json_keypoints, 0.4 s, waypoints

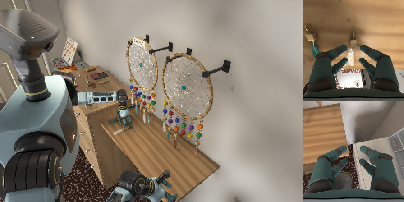R 436 -174 163, 63 12 -77, 19 -98 0, 29, tips 19 -22 131, 19 23 131, -19 22 131, -19 -22 131. L 337 439 55, 0 -1 -100, 38 -92 1, 28, tips 19 23 131, 19 -22 131, -19 -22 131, -19 22 131. Base. Camera 269 -566 874, 21 82 -54, 97 -25 -1
{"right": {"points": [360.2, -188.6, 254.6, 431.2, -150.1, 162.5, 440.5, -198.0, 162.6], "thumb": [19.0, -22.2, 131.5], "index": [18.6, 22.7, 130.6], "middle": [-18.6, 22.1, 131.1], "ring": [-18.6, -22.3, 131.1]}, "left": {"points": [336.6, 439.8, 175.4, 345.9, 416.6, 55.5, 327.5, 461.3, 55.2], "thumb": [18.5, 22.5, 130.7], "index": [18.6, -22.0, 131.0], "middle": [-18.6, -22.0, 130.7], "ring": [-18.6, 21.8, 130.8]}, "base": [0.0, 0.0, 0.000]}

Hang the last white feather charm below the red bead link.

{"right": {"points": [360.3, -188.5, 254.6, 431.2, -149.7, 162.6, 440.6, -197.9, 162.6], "index": [18.6, 22.8, 130.5], "middle": [-18.6, 22.4, 131.2], "ring": [-18.6, -22.0, 131.3]}, "left": {"points": [336.3, 438.9, 136.2, 345.9, 416.0, 16.3, 327.0, 461.7, 16.2], "thumb": [18.5, 23.4, 130.9], "index": [18.6, -22.3, 131.1], "middle": [-18.6, -22.0, 130.4], "ring": [-18.6, 21.7, 130.5]}, "base": [0.0, 0.1, 0.000]}
